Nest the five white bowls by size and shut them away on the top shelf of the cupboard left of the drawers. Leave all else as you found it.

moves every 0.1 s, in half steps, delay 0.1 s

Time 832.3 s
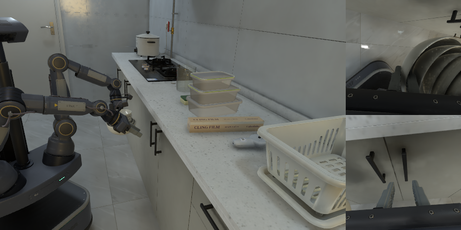C524 R468638501574562527534500406036e361583443 L431655559520588457537452420010e355569554

R513508504 L501510498494502498500
R529518506 L502530499496504499500
R545530509 L502552499496506499500
R555536512 L503568497497508497500
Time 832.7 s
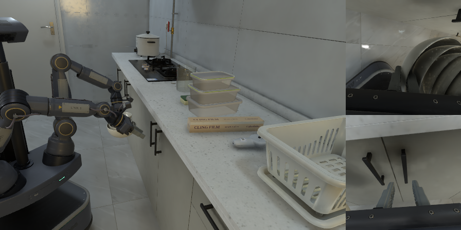C524 R472641503574562527534500406036e364585444 L431661559519588457536453419010e358570555

R552536513 L505584497496508499500
R543530510 L507588498496508499500
R535526510 L505580497496508499500
R531522509 L502566499496508499500
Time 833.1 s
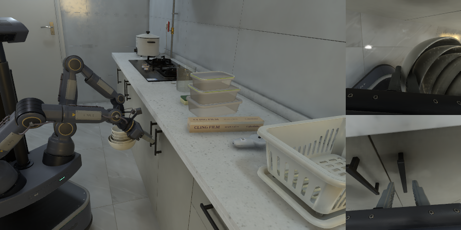C524 R483648505574562527534500406036e374594449 L433681559516589457531455416010e371572562

R526520510 L502550499
R521518506501500498464 L502534499494504498500
R512510503 L501514498
R504500499
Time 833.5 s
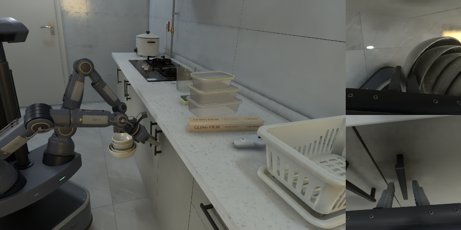C524 R489653507574562527534500406036e379600451 L434693559514590458527456415010e382576568

R500498500
hold
hold
L498492499
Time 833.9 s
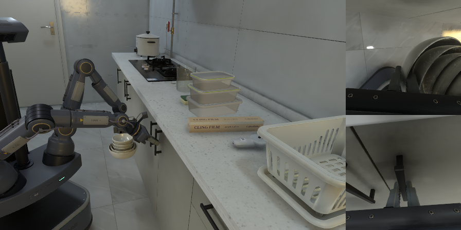C524 R490653507574561527534500406012e380601452 L434693559514589458527455415010e383576568

R498498499500500500500
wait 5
R499498502
hold
hold
R483498493500498500500
R465498484500494500500
R447498474500492500500
R435498465500492500500
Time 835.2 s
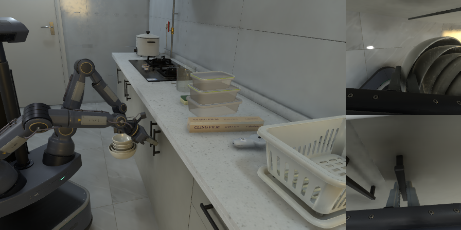C524 R486653506573561529537500407012e378599449 L434693559514589458527455415010e383576568

R423500451499490502500
R415500440499488502500
R417500432499488502500
R421500429499488502500 L499490496
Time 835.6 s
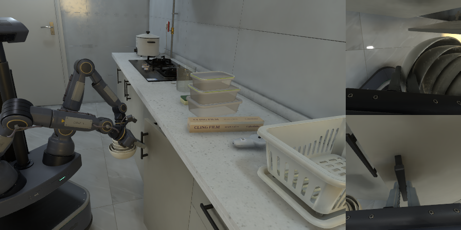C524 R471653496570561537546500411013e368590434 L434693559514589457527455415010e383576568

R428500425499488502500 L506492481
R431500422500488500500 L515492461494498498500
R435500415500486500500 L524492438
R442500412499486502500e445540395 L530492423494498498500
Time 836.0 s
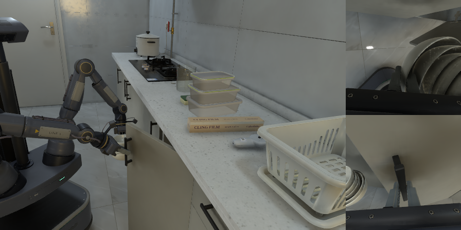C524 R455653480565561545556500417014e356589413 L436693555514590458528455415010e384577568

R449500410499488502500e445550403 L536492411494496498500
R454500408499488502500 L541492401494494498500
R461500403500486500500 L542492398492492498500
R466500403500486500500 L541492395492490498500
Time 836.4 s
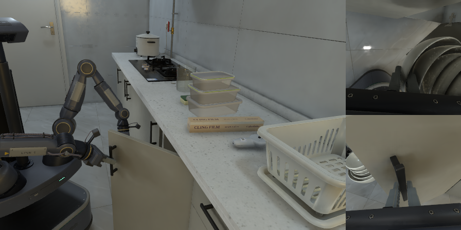C524 R443653461559561552566500425014e343600390 L444694536515590459531456416010e388578566

R473500399500488500500 L539490395494484498500
R479500398499488502500 L538490397494476498500
R485500394499488502500 L533488401492470498500e534506447
R492500391500488500500 L528488410493464496500e523500434
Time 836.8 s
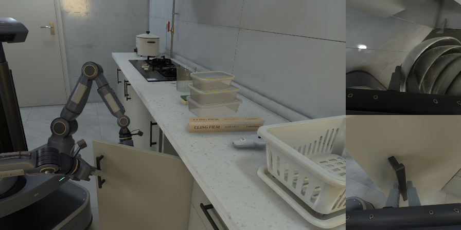C524 R436653440552561559575500434014e333613377 L453694514520590461542457420010e398580559

R498500391500488500500 L520486425493462496500e510496428
R504500393500488500500 L511488439495462496500e498494427
R511500397500488500500 L508488452495462496500e488494426
R515500406500488500500 L503486459495462496500e480494424
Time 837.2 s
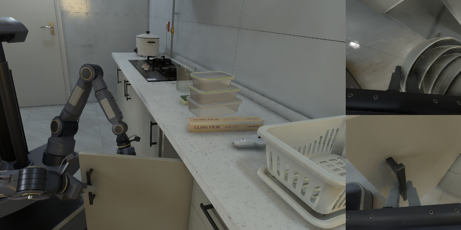C524 R435653418545562565582500443015e331623372 L457694498529590468562457435010e400578541

R517500426500492500500 L502486463495464496500e472496423
R516500444500494500500 L500488463495464496500e468502416
R510500472 L502490465495464494500e466508417
L502488463495462494500e460512416
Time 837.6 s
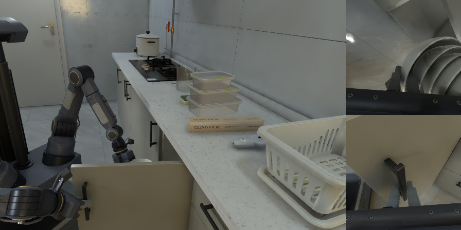C524 R437653401539562568587500450014e338629372 L458694490536590477578457455010e394577521

L500488465497462495500e456518414
L502488465497464495500e452524415
L502490465498464493500e450530415
L502490465498464491500e449538419
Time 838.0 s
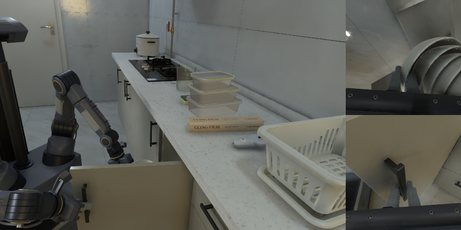C524 R438653400539562568587500451014e338629372 L458693482541591489588458480010e384580501

L501488469498468491500e453538432
L499490475498474493500e460538443
L500490479498480491500e469532456
L500490485500486492500e480526469
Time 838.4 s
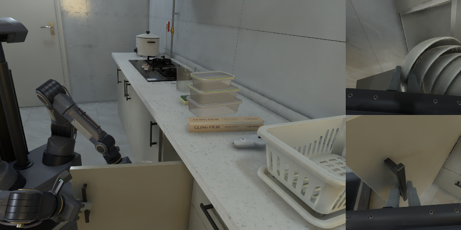C524 R438653400539562568587500450014e338629372 L458693475543590499590457502010e375588486

L500490494500492492500e487516482
hold
hold
L499494502502500494500
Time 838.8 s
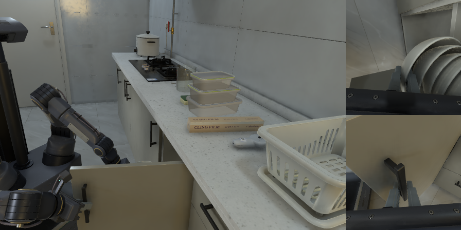C524 R438653400539562568587500450014e338629372 L458692473544590503589456508010e372590482

hold
L502492501
L506490502
L521492508
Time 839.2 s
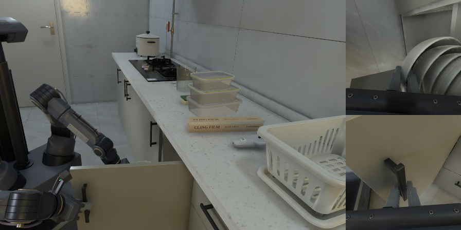C524 R438653400539562568587500450014e338629372 L458693473544590503589456508010e372590482

L538496513
L560498517
L577498520
L590496526
